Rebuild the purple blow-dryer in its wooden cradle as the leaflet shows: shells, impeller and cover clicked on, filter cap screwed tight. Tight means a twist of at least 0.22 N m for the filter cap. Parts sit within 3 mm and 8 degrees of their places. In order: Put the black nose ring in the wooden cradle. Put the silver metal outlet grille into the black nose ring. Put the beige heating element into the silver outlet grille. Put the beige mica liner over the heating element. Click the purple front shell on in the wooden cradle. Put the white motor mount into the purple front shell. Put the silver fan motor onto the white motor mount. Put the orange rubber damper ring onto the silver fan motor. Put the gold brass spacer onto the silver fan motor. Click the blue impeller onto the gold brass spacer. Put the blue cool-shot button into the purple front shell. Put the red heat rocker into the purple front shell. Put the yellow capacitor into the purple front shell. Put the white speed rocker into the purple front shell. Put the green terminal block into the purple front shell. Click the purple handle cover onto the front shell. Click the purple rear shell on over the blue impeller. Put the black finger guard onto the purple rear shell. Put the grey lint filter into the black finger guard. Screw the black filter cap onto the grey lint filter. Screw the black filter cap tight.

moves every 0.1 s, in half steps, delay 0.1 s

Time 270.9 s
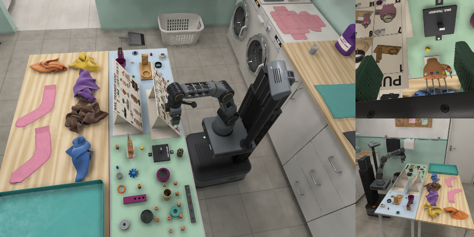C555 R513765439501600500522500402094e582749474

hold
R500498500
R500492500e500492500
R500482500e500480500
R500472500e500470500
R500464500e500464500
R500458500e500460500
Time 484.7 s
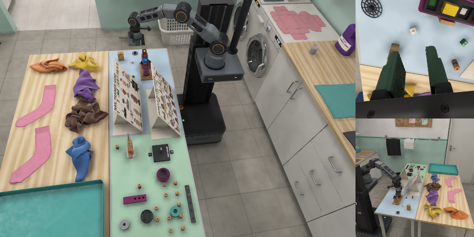C555 R444790613500600500556500417030e521711596

R488540495500546500500
R484548495500558500500
R484554495500564500500
R484558495500566500500
R483558493499568503500
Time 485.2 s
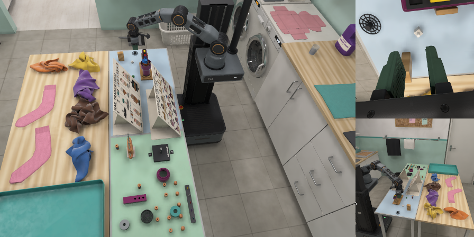C555 R440802612501600500511500401030e516720596

R483558493499568503500
R483556493500566500500
R483558493500566500500
R484554495500564500500
R487548496499558503500
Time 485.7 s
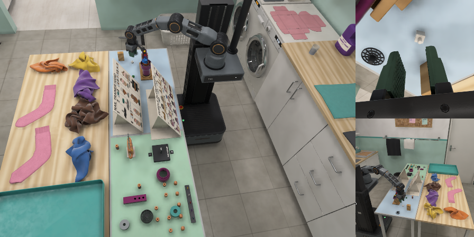C555 R436816610501600500456500410030e512731596

R489536497499544503500
R492524497500528500500
R496512497500514500500
R500504500
hold
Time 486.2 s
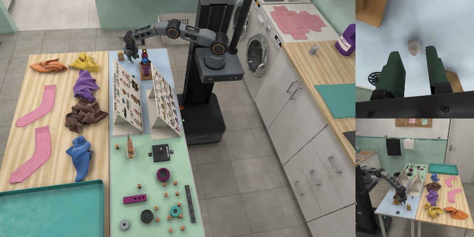C555 R434825609500600500428500431030e510740595

R500498500500500500500
hold
R498500501
R495508507500502500500
R492516511500504500500
R496526509
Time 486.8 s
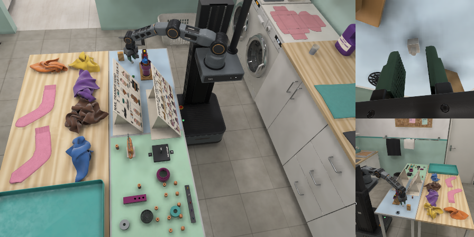C555 R433825610500600500427500432030e510743596

R497530504
R498530501
R500526500
hold
hold
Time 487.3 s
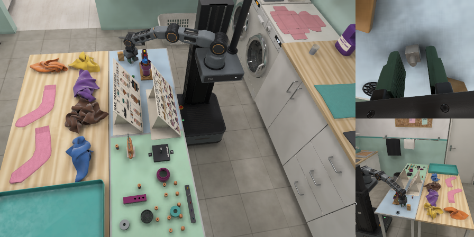C555 R433833611500600500426500432030e509749596

R500500500
R500500500500500500479
hold
hold
hold
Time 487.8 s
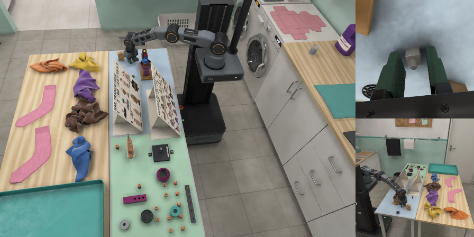C555 R433833611500600500426500432030e509749596

hold
hold
hold
hold
R500500500500500500493
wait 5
R500486500
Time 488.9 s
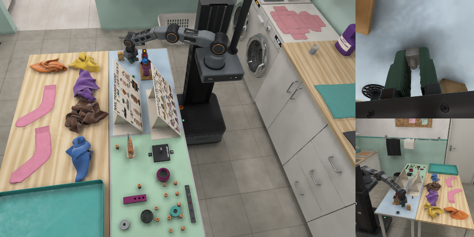C555 R433833611500600500426500432015e509749596

R500472500
R500452500
R502436499
R502408499
R502386499
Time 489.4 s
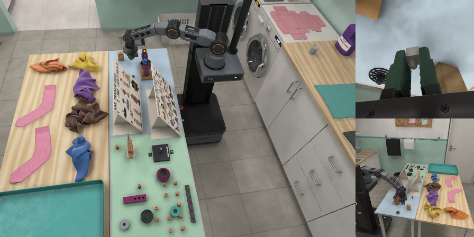C555 R433818611500600500426500432015e511737596

R500374500
R502382499
R502410499
R500440500
R500472500
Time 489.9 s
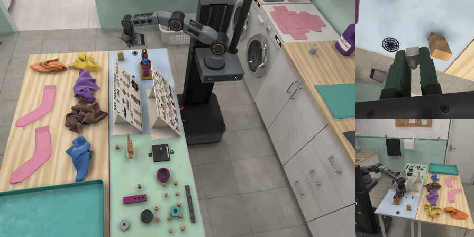C555 R433791611500600500426500432015e514724595

R500492500
hold
hold
B501500499
B507500493
B518500482
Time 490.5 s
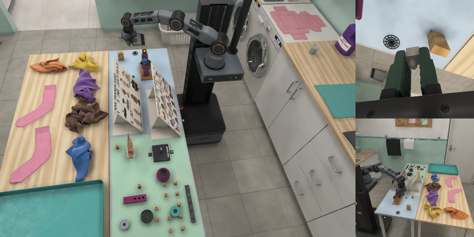C555 R433790611500600500426500432015e514724595

B531499469
R502498499 B543498457
B552497448
B559497442
R500500500 B563496439
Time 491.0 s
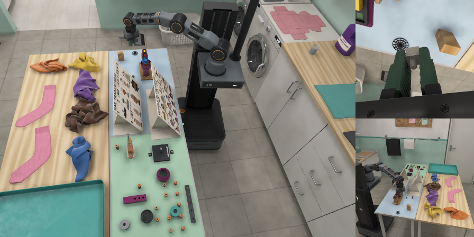C555 R438790612500600500417500444015e517724583

B564496438
R499500503500502500500 B563496439
R499500498 B558497445
B551498452
B540498462
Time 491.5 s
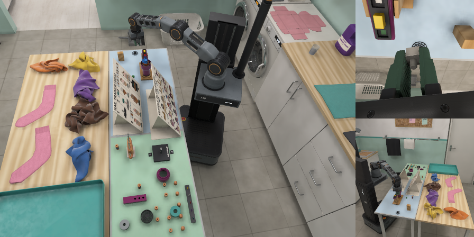C555 R447790611500600500407500464015e517724566

B529499472
R499500503 B516499486
R497500499500498500500
hold
hold
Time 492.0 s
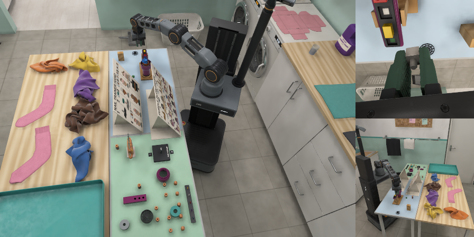C555 R449790610500600500405500470015e516724561

hold
R520508487500508500500 B500500500
R543518474500516500500
R552520466500518500500
R547520469500516500500
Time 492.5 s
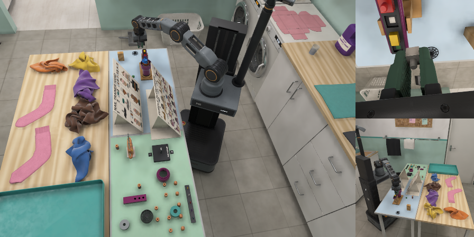C555 R454793606500600500403500477015e520714558

R529526483500512500500
R512530492
R504522498
hold
R500498500
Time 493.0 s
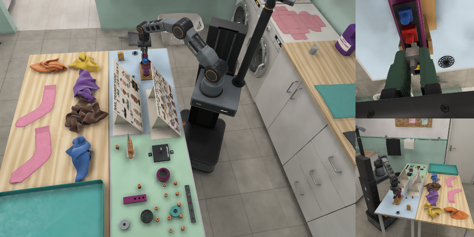C555 R460799603500600500401500484015e522711558

hold
hold
hold
R500502500
R500506500
R500508500
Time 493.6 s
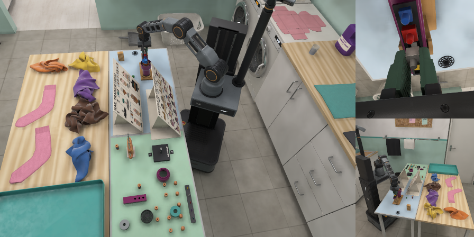C555 R460799603500600500401500484015e522712558

R499510498
R499512498
R500512500
R501510502
R500510500
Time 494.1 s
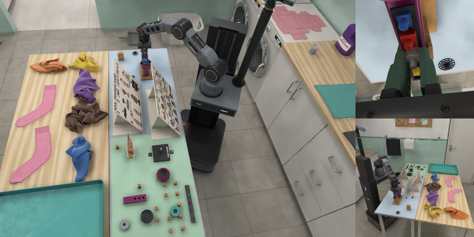C555 R460802603500600500401500484015e521713558

hold
R500502500
R500502500
hold
hold
R500502500500500500510
R500502500500500500509
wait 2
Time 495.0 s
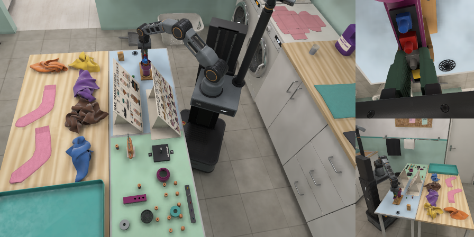C555 R460803603500600500401500484020e521714558

hold
hold
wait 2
R500476500
R500452500
R500446496500492500500
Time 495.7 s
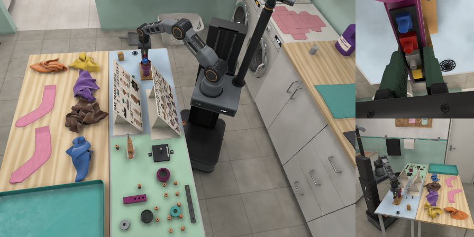C555 R460800603500600500401500484024e522711558

R496458493499482498500
R492474488499470498500
R488486486500458500506
R488494481500446500500
R486494478500438500500
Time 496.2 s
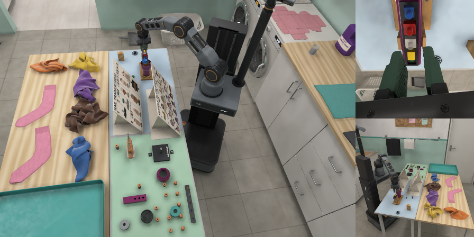C555 R458791600500600500409500458024e522709555

R485494476500434500500
R484492477500434500500
R484492477500432500500
R484492477500432500500
R484492477502434499500
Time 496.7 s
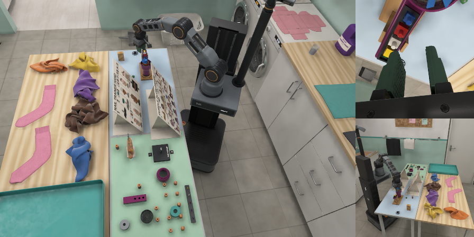C555 R454790594500600500450500413030e521708552

R485492479502434499500
R484494477500434500500
R484498477500434500500
R484502477500432500500
R485506476500432500500
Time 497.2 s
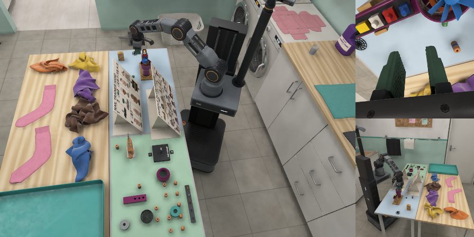C555 R450788588500600500509500400030e519708549

R485508476500434500500
R485514479502434499500
R484532477502434499500
R484552477499432498500
R485564479500434500500
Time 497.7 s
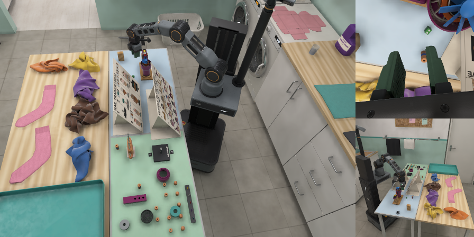C555 R445794582500600500566500425030e515712547

R485570479500434500500
R485568479500438500500
R485564480500444500500
R490548485501458502500
R495532489501472502500
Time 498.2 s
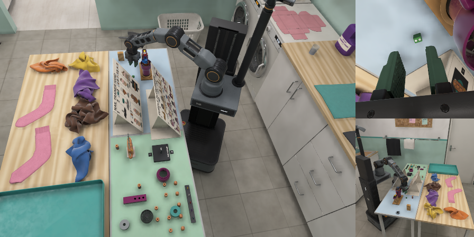C555 R442811576501600500596499472030e510721547

R497514495500486500500
hold
hold
hold
hold
R498500483
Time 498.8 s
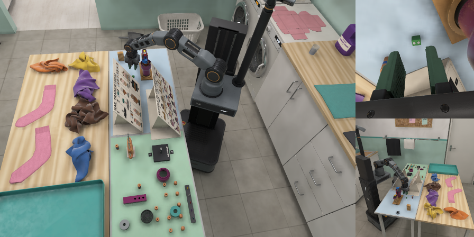C555 R441814575500600500598500481030e509722547

R494502467500502500500
R493514470
R497530481500502500500
R499542494
R499546498
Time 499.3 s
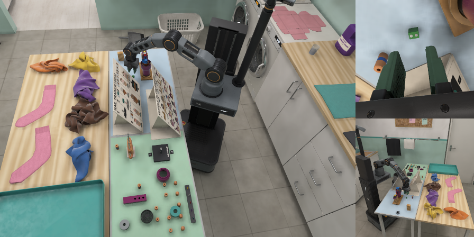C555 R440819570500600500598500479030e507724544

R500550500
R500548500
R500544500
R500538500
R500522500
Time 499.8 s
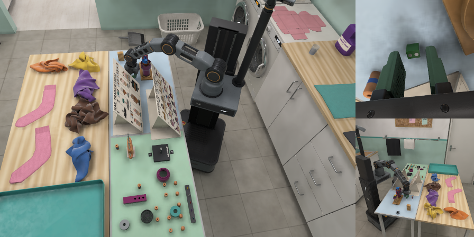C555 R440832570500600500598500479030e505733545

R500506500
hold
R500500500500500500479
hold
hold
hold
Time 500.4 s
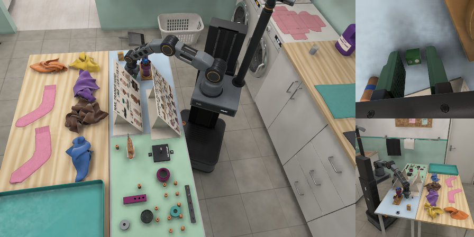C555 R440833570500600500598500479026e505733545

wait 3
R500500500500500500493
hold
hold
R502474499
R502444504
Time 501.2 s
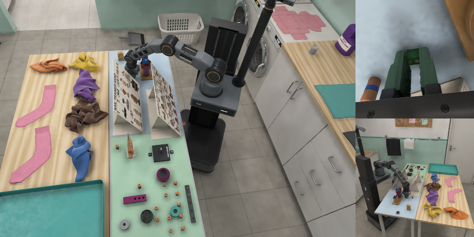C555 R440832570500600500598500479015e505732545

R505410513500496500500
R513394525500492500500
R520384539500490500500
R526382550500488500500
R527394558499486498500
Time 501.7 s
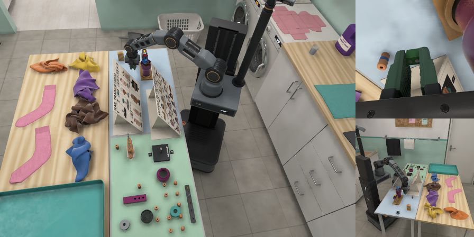C555 R443806576499600500599501485015e513715547

R527410561499484498500
R529436566502482499500
R535460577502480499500
R541490589500476500500
R543512597500474500500
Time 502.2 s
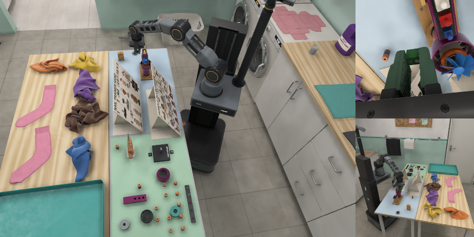C555 R451788594500600500600500502015e520710554

R537526582502478499500
R528534560502484499500
R515540533
R505542513500496500500
R501526502
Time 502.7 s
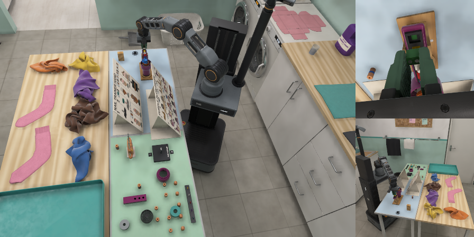C555 R459797611500600500599500517015e521717562

R499508498
hold
hold
R500502500
R500504500
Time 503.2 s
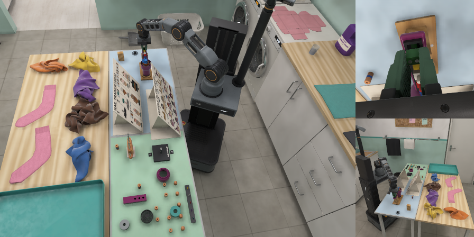C555 R458799611500600500598500517015e521718562

R500508500
R500510500
R500510500
R500510500
R500510500
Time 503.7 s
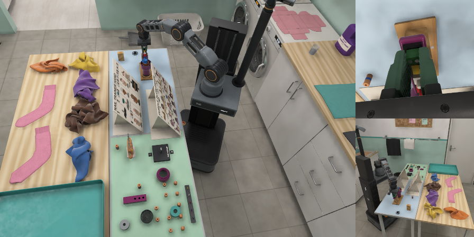C555 R458801611500600500598500517015e520719562

R500510500
R500506500
hold
hold
R501502497500502500510
R501502497500502500509
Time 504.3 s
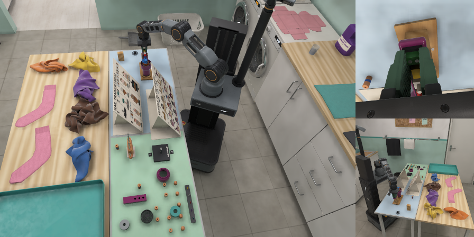C555 R458803611500600500599500517015e520719562

R500502500500500500500
hold
hold
hold
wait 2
R501474497
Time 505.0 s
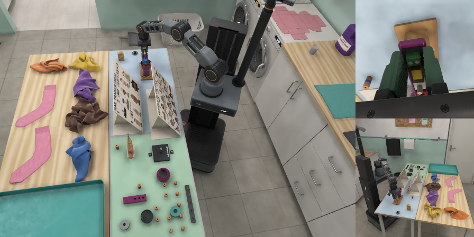C555 R458803611500600500599500517024e520719562

R501450493500498500500
R500440473500494500500
R501448450500490500524
R500452421500484500500
R500454399500478500500
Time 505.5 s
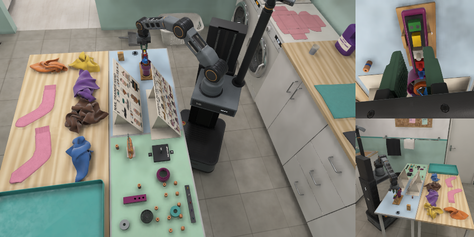C555 R459790601499600500597501524027e523708555

R501452383499474498500
R501452376499474498500
R502450373500472500500
R501450371500472500500
R500450372499472498500
